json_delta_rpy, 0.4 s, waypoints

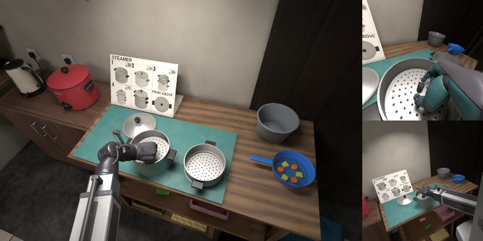R 572 363 109, 29 31 -91, 76 -65 2, 17, tips 15 23 121, 15 75 122, 6 34 80, -8 29 71, -18 31 63. Base. Camera 319 -100 889, 46 45 -77, 63 -77 -7

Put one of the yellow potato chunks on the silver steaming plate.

{"arm": {"position": {"x": 19.4, "y": -25.9, "z": 45.1}, "rotation": {"roll": -1.2, "pitch": -3.2, "yaw": -2.2}, "grip": 0.20, "thumb": {"thumb_x": -0.1, "thumb_y": -1.1, "thumb_z": 0.0}, "index": {"index_x": -0.1, "index_y": -0.8, "index_z": 1.0}, "middle": {"middle_x": -0.2, "middle_y": 1.6, "middle_z": 4.7}, "ring": {"ring_x": -0.7, "ring_y": 1.1, "ring_z": 5.5}, "little": {"little_x": 0.2, "little_y": 1.8, "little_z": 6.6}}}
